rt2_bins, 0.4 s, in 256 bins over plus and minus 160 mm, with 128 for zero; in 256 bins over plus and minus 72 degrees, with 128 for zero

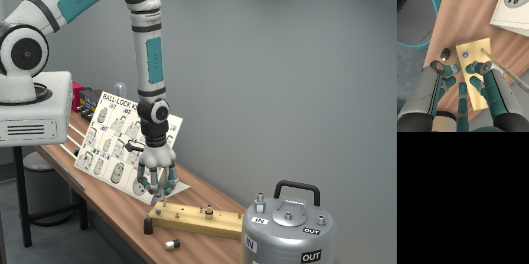R 396 220 128, 7 5 -100, 100 -4 7, 29, tips 0 -23 147, 21 -7 146, 13 18 147, -13 18 147, -21 -7 147. Base. Camera 252 -1190 859, 17 92 -36, 99 -17 2

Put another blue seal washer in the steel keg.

0 122 138 122 124 134 132 209 128 128 128 128 128 128 128 128 128 128 128 128 128 128 128 128 128 128
